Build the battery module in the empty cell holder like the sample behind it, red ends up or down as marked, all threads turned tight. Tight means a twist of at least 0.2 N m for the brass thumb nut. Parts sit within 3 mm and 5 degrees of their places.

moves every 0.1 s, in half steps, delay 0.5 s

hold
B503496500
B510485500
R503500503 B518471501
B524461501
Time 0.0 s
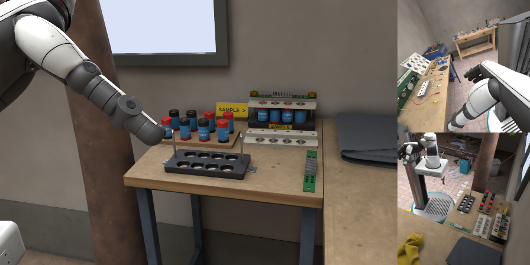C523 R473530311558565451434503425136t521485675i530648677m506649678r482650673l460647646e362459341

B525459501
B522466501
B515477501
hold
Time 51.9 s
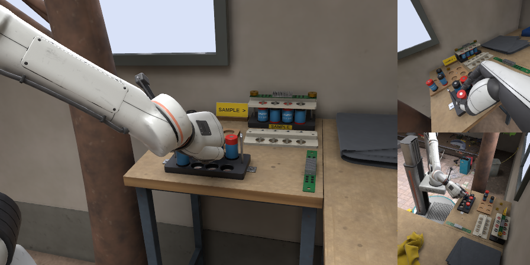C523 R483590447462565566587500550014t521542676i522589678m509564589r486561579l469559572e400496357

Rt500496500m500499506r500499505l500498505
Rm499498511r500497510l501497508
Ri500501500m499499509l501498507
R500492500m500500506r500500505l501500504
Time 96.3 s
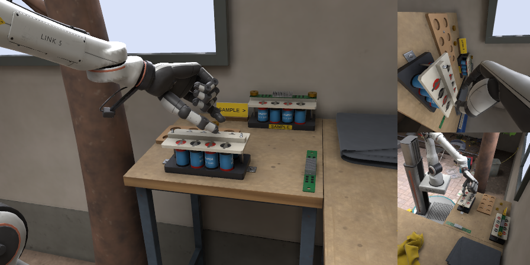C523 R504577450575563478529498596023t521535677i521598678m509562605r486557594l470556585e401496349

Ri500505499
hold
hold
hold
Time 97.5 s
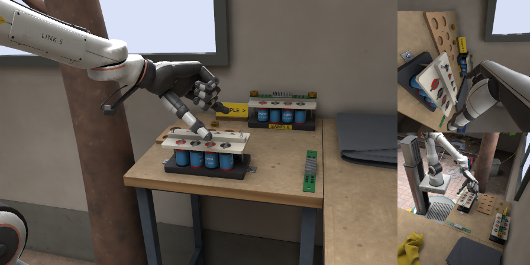C523 R506575449573564475534498594091t521491676i522645677m509562606r486557594l470556585e401496350

R555496488506532506500t500512500i499489500
R553498489506532504500t500510496i500489500
R555496488506532504500t500509491i500489493
R553498489506530504500t500509484i500489487
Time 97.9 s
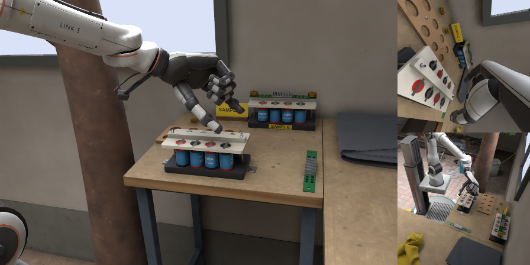C523 R515573447562569462553499585066t521508677i522628678m509562606r486557594l470556585e407495359

R555496488506530504500t501507485i502488479
R553498489507530502500t501503492i502490485
R553500487507532502500t502506493i502490492
R554504486507532502500t502509495i501497498
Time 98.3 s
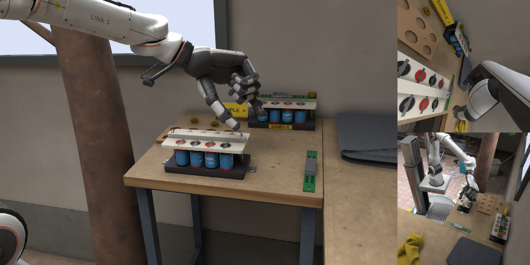C523 R526573445547574452572499569043t522523673i522613677m509562606r486557594l470556585e415496370

R554508486507532502500t500504496i500496500
R550512486507530502500i500498500
R550516486509530501500t500499500
R546520487508532499500t501504500
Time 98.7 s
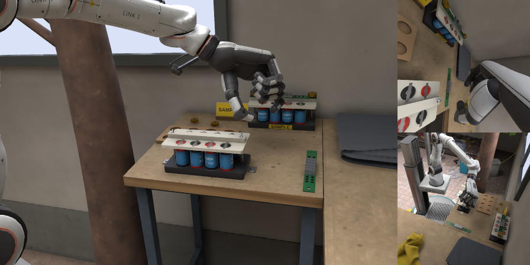C523 R537573442531578447587499550028t523531659i524598657m509562606r486557594l470556585e425499380

R544526487508532499500t501503499i501497499m500500499r500500499
R539532489508530499500t500502500i500499500m500501500
R532538489508530499500t500501500i500498499m500500499
R527542491508532499500t500503500i500496499m500500497r500501497l500500497
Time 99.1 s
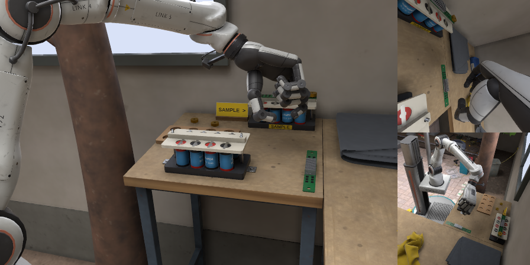C523 R548576439516583446596500527022t523535655i524595657m509562606r486557594l470556585e436505388

R522544491508532497500t500501500i500501500m500500501r500500501l500499500
R516544492508530497500r500500501l500500501
R511544494508528497500
R507538496508524497500
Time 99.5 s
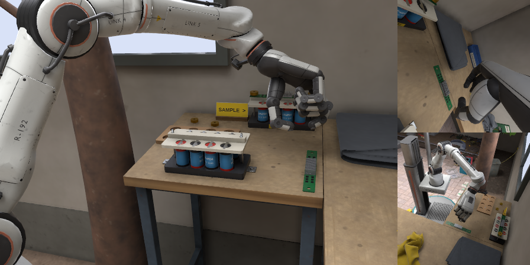C523 R556584438502586450600499503018t524538654i524594656m509562605r486557594l470556585e446513395

R503532495506520498500
R501524496504514499500
R499522498
R499512498500502500500
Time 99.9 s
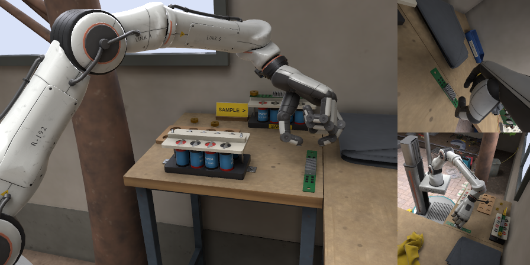C523 R560594437491590456598499479018t524539654i524594656m509562606r486557594l470555585e454521400

R497502499
hold
hold
hold
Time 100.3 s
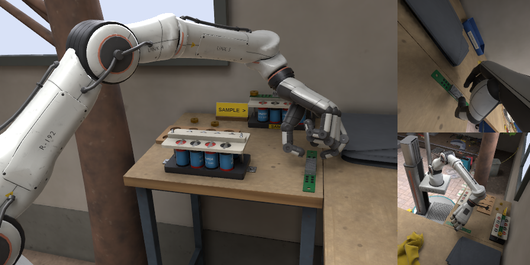C523 R560601436487591461595499469018t524539654i524595656m509562606r486557594l470556585e458524402

hold
R497496499
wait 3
R497510499
R497524499
R497528499
R497520499
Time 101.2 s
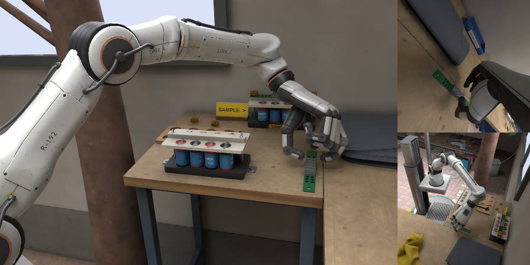C523 R560601436487591460595500468018t524539654i524595656m509562606r486557594l470556585e458525402

R497510499501500497500
hold
hold
Ri500499500
Rt500503500i500497500
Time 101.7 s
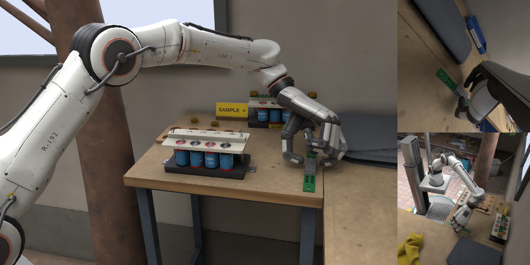C523 R560606437487591460595500468018t524539654i524595656m509562606r486557594l470556585e458526403

Rt500505500i500495500
Ri500495500
Ri500495500
Ri500495500
Rt500502500i500495500
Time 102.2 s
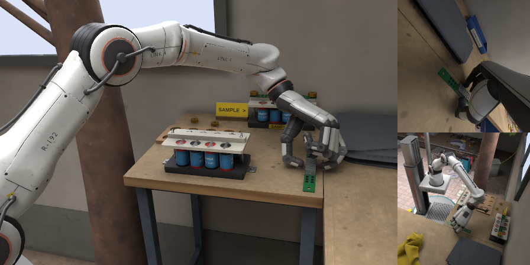C523 R560607437488591461595499468017t524540654i524594657m509562606r486557594l470556585e458525403

Rt500502500i500498500
Rt500500499i500498499m500500499
Rt501503498i501495497m500500497r500500497l501500497
Rt501506497i502492496m500499495r500500496
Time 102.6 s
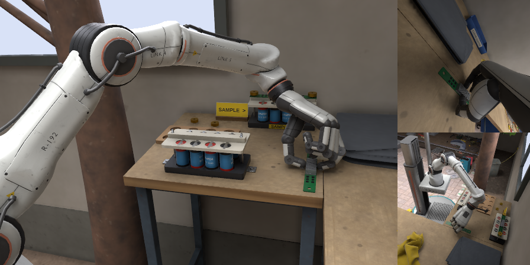C523 R560607437488591461595499468010t524544654i525588657m509562606r486557594l470556585e458525403

R499496498t501508497i501492496m500500495r500500496l501501496
R499488498t501509497i501492497m500500495r500500496l501501496
R497478499i501492497m500500495r500500496
R496470499500498500500m500500496r500500496l501501497
R496466499500492500500m500500496r500501496l500501497
R496464499500486500500m500500496r500501496l500501497
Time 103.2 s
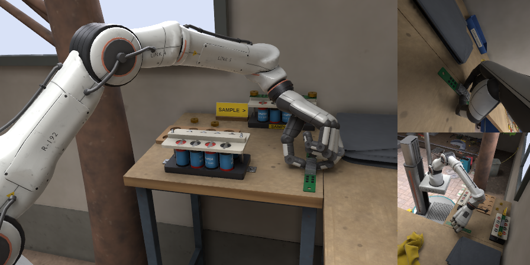C523 R560607437488591461595499468007t525545654i526585656m509561602r486557591l470556582e458525403

R494462500500482500500m500500496r499501496l500501497
R489458499500478500500m500501496r499501496l500501497
R485454501500474500500
R480450502502470499500m500502498r500502498l500501498
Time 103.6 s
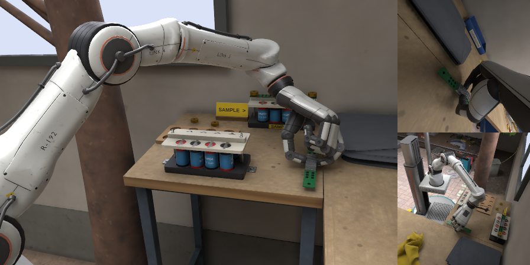C523 R560603437489591460595499470007t525545654i525585656m509562596r486557586l470557578e457523402

R474448504502468499500
R464446506502466499500
R456448508500464500500m500500499r499502499
R448454509500464500500
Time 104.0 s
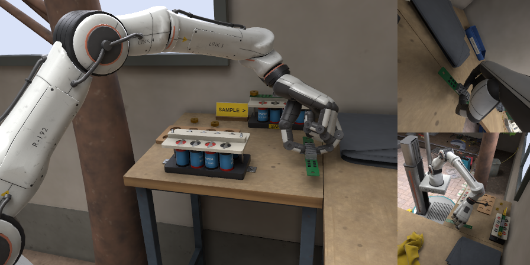C523 R559594437494591459599499484007t525546654i525585656m509562591r486558582l469559574e451516397

R442462511502464499500
R441470511502464499500
R437476512501462502500
R434484511501464502500
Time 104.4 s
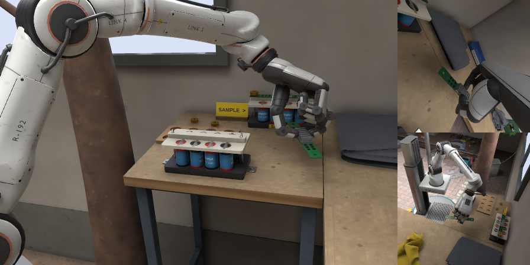C523 R554584438505591459599499510008t525546654i525585656m509564589r486560580l469559573e440506388

R432490512503464501500
R432494512503462501500
R434496511501462502500
R434498511501464504500
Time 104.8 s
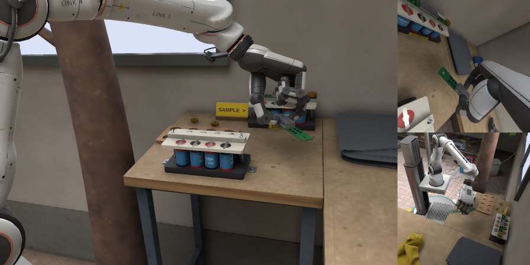C523 R542577440518591461593498538008t525546654i525585656m509564589r485561580l469560573e426499378

R435500513501464504500
R435500513501464502500
R434500511501464502500
R436500511501464504500
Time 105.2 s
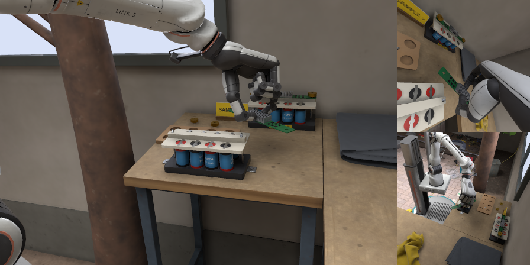C523 R528575443528590468578498563008t525546654i525585656m509564589r485561580l469560573e414496367

R441502511501464504500
R451508510501470504500
R462514506501476504500
R474520504501484504500
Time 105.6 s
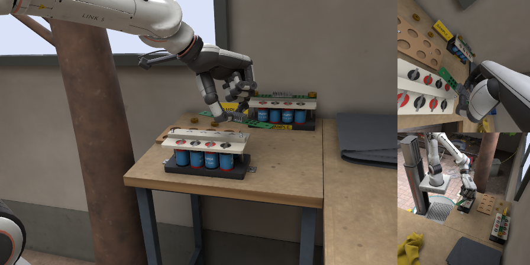C523 R514575446536590476558498582008t525546654i525585656m509564589r485561580l469560573e405495358

R488522502501492504500
R496516501
R500506500501500502500
hold
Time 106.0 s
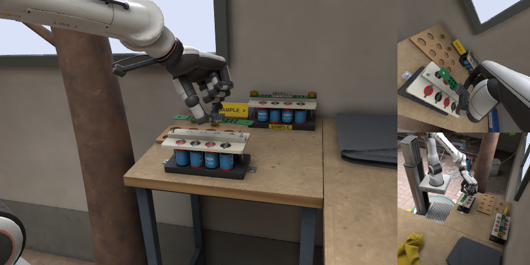C523 R503576449541590486536499593008t525546654i525585656m509564589r485561580l469560573e400496352

hold
hold
hold
R500500500
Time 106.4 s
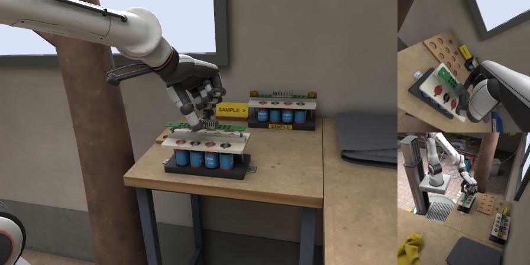C523 R500580450541591488530499595008t525546654i525585656m509564589r485561580l469559573e400496352

R501502502
hold
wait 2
R500500500498498501500
R502504499496498501500
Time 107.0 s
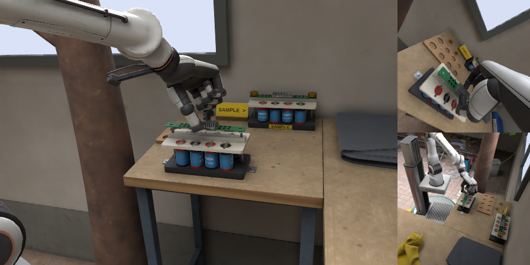C523 R500580450540591488530499595008t525546654i525585656m509564589r485561580l469560573e400496352

R504508501494498502500
R503508501494498502500
R500506500
R500506500
R500506500
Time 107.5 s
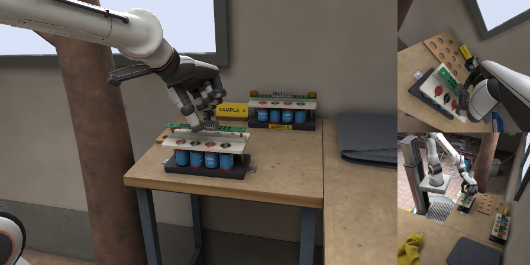C523 R500581450540591488529500596008t525546654i525585656m509564589r485561580l469560573e401496353

R499506498
R499506498
R500506500
R500506500
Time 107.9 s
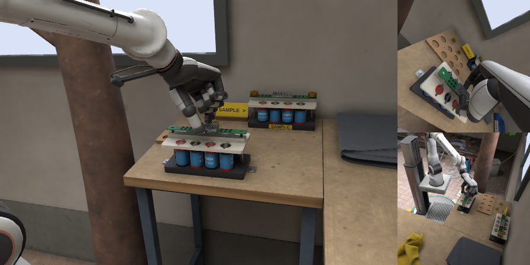C523 R501583450539591485528503596008t525546654i525585656m509564589r485561580l469560573e402496355

hold
R499502498
R500502500
hold
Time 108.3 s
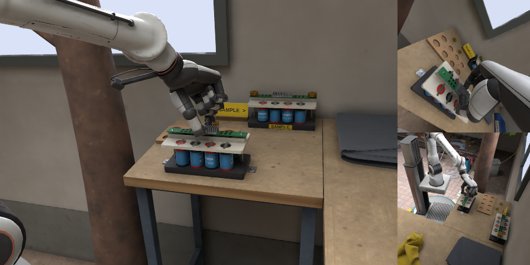C523 R501584450539591485528503596008t525546654i525585656m509564589r485561580l469560573e402496355

hold
Rt500507497
R499502498t500504499i501496499
Rt500499500i500500501
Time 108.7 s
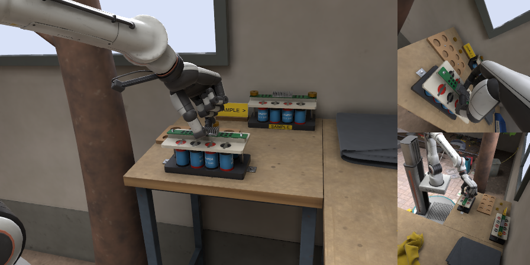C523 R501585450540591486528503596008t525546654i525585656m509564589r485561580l469560573e403496355

Ri500501500
Rt500498500i499502500
Rt500498500i499502499
Rt500497500i499503499
Rt500492501i499508500m500499507r500500504l500500503
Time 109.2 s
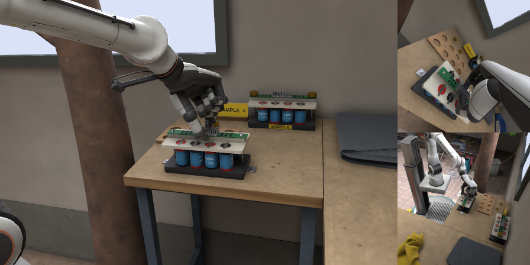C523 R501585450540591486528503596009t524545654i525586657m509564589r485561580l469560573e403496355

Rt500495500m500497510r500499506l501497507
Rm500499512r501495507l501498505
Rm500500509r500497508l501497507
Rm500501506r500500505l501499506
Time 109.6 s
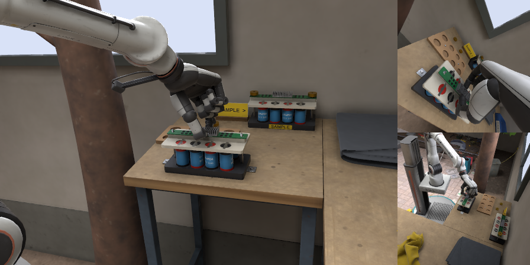C523 R501586450539591485528503596013t524542654i525589656m509564589r485561580l469560573e403496355

Rm500500504r500501505l501498504
R498486501t500500501r500500503l501500502
R499468503l500500501
R498460520501496504500r500499502l500500501
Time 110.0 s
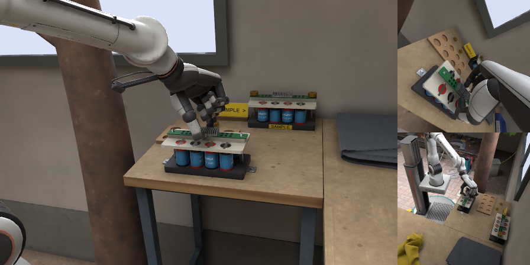C523 R501586450539591485528503596020t524537654i524596657m509562601r486557588l469557579e403496355

R495466548503488508500
R492480572503482509500
R489492588506480513500
R487498595507478515500
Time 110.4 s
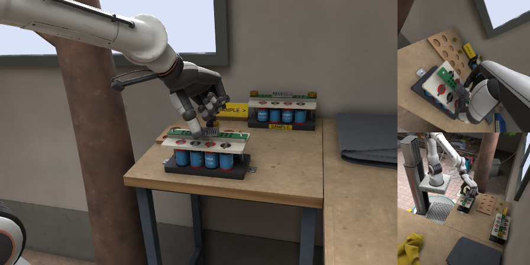C523 R501582450540591486528503596021t524537655i524596657m509562605r486557593l470556584e402496354

R490498596506478513500
R490498596506478513500
R488500597505476515500
R489502594505476515500
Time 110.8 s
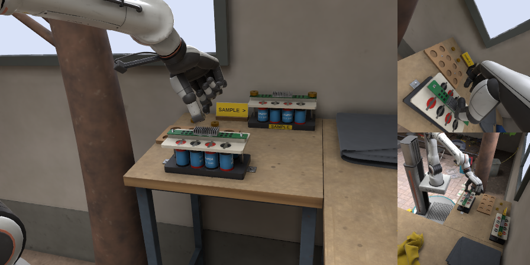C523 R499578464534594492517503599021t524537655i524596657m509562605r486557594l470555584e409495361

R488502599505478515500
R488506599504478513500
R489514594504478513500
R490524592504478513500
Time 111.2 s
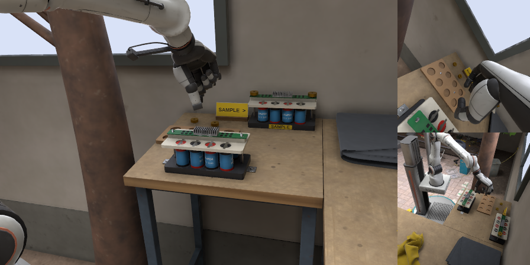C523 R495577486526597498500502600021t524537655i524596657m509562605r486557594l470555584e420498375

R490532590502478514500
R491546581502478514500
R493560570502480514500
R497566547502482512500
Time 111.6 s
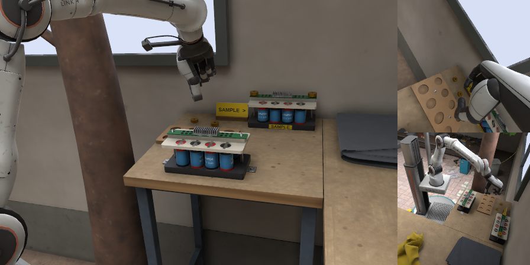C523 R492579507515599503483500599021t524537655i524596657m509562605r486557594l470555584e432505392

R497562528502484512500
R499552515501488508500
R500542506
R500524500
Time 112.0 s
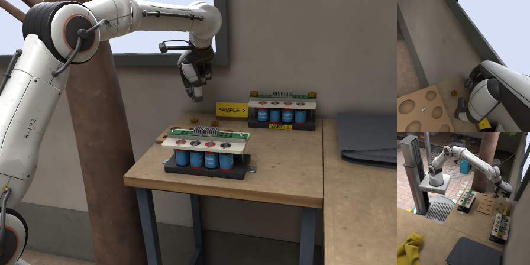C523 R489589525505600504467498594021t524537655i524596657m509562605r486557594l470555584e443519409

R499508498
hold
hold
hold
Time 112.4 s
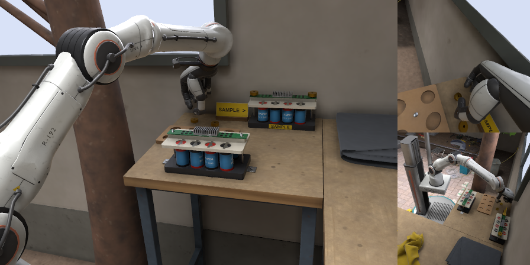C523 R489600530499600504459496591021t524537655i524596657m509562605r486557594l470555585e448529416

hold
R497496497
hold
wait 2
R499512498
